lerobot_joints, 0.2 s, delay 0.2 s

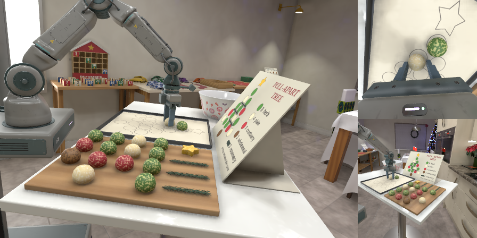R joints -17 35 -25 100 19 49 -27, 581 -15 24, 0 0 -100, 18 -98 0, 49. Torso joints 508. Base. Camera 412 -912 303, 22 93 -28, 97 -20 10
{"j1.pos": -16.9, "j2.pos": 35.2, "j3.pos": -25.1, "j4.pos": 99.6, "j5.pos": 18.6, "j6.pos": 49.5, "j7.pos": -26.9, "grip.pos": 44, "t1.pos": 507.5, "forward.pos": 0.0, "left.pos": 0.0, "turn_left.pos": 0.0}

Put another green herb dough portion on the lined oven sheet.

{"j1.pos": -15.4, "j2.pos": 30.4, "j3.pos": -27.0, "j4.pos": 98.2, "j5.pos": 16.0, "j6.pos": 55.3, "j7.pos": -28.5, "grip.pos": 54, "t1.pos": 507.2, "forward.pos": 0.0, "left.pos": 0.0, "turn_left.pos": 0.0}
